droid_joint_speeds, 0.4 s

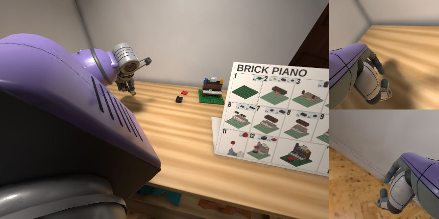R joints 49 124 4 97 -82 77 -131, 454 -490 327, 1 0 -100, 76 -65 0, 7, tips 17 31 107, 18 63 108, 6 44 74, -10 40 66. L joints -29 61 74 122 47 -105 100, 281 591 68, 10 0 -99, 21 -98 3, 5, tips 18 -32 106, 19 -60 107, 6 -44 74, -10 -40 66. Torso joints 260. Base. Head 60 40. Camera 171 74 392, 38 66 -64, 87 -50 0

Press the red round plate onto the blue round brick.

[0.00, 0.00, -0.01, 0.01, -0.01, 0.00, 0.01, 0.93, 0.000, 0.000, 0.000, 0.000, 0.000, 0.000, 0.000, 0.000, 0.000, 0.000, 0.000, 0.000, -0.41, -0.51, 0.33, -0.01, 0.09, 0.04, 0.23, 0.95, 0.000, 0.000, 0.000, -0.004, -0.004, 0.001, 0.000, 0.003, 0.001, 0.000, -0.001, 0.003, 0.003, 0.000, 0.000, 0.000, 0.00, 0.00]
